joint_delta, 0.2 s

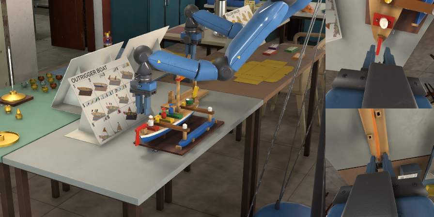R joints -9 40 70 0 -109 -81, 649 -124 215, 1 0 -100, 100 -1 1, 18. L joints 37 31 77 -2 -107 -127, 507 540 166, 0 3 -100, -100 0 0, 24. Torso joints 754. Base. Camera -560 2189 901, 48 -81 -35, -86 -51 0

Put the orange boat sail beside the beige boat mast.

R455478582505475544491 L500499502500499500500 B500500500
